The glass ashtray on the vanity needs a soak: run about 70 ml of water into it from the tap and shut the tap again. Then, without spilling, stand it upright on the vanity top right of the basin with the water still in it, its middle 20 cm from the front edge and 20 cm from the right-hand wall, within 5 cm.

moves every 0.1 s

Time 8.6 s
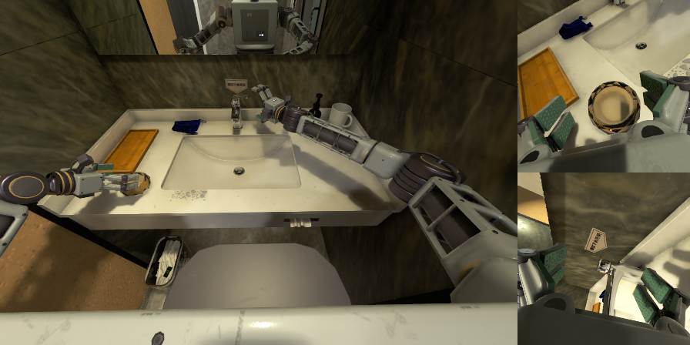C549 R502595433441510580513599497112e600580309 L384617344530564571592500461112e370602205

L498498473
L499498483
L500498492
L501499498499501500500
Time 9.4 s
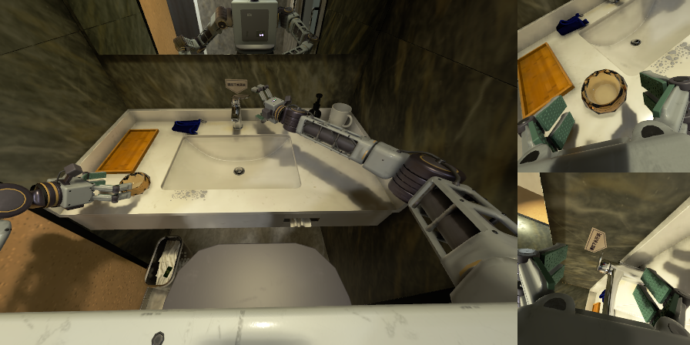C549 R501595433441510580513599497112e600580309 L383617336531565570592500460112e374604198

R501498499500500500460 L502503503
R501498499500500500460 L503509509501500500500
R501498499500500500460 L506516517
R501499499500500500460 L509520522e489497519
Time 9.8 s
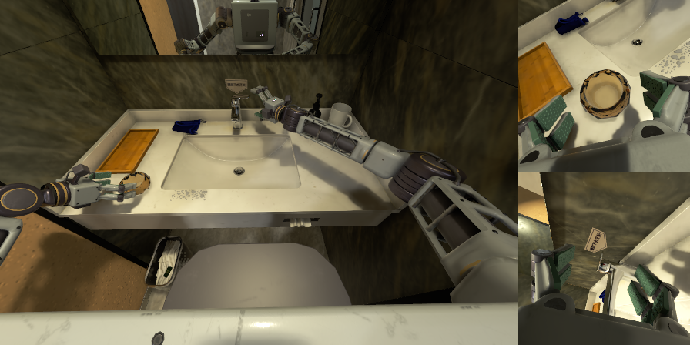C549 R501595434441510580513599497087e600580309 L384621341531564570592500460112e373604201

R501499499500500500460 L509519521
R501499499500500500478 L508514517
L507510512
L505507508
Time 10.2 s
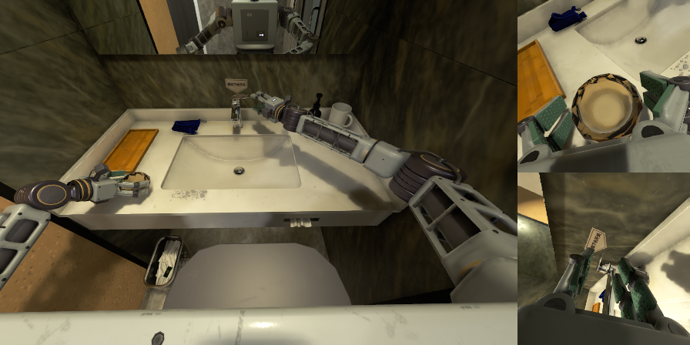C549 R501595433441510580513599497044e600580309 L388628349531564570592500460112e369603207

L503503504
hold
hold
L501498499500499500474
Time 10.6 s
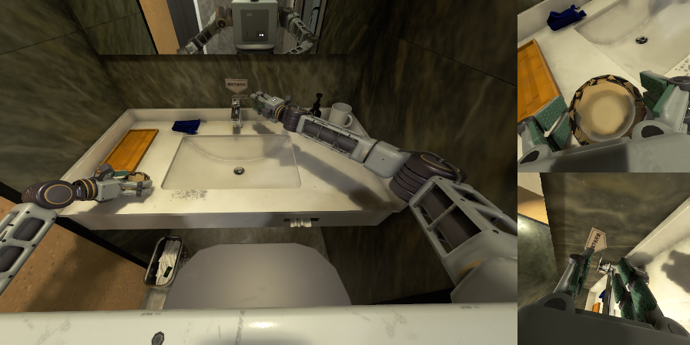C549 R502595433441510580513599497044e600580309 L388630350531564570592500460112e369603208

hold
hold
hold
hold
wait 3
